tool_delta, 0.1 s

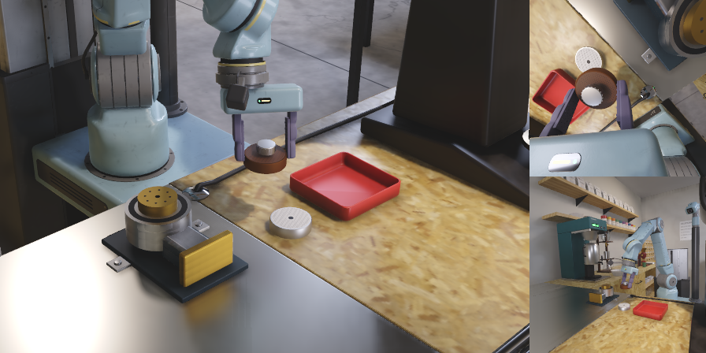R -13 572 1035, 4 95 -31, -98 -1 -17, 57. Camera 1597, 1 51 86, 100 -3 0

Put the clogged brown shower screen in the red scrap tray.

R484453506506501486494
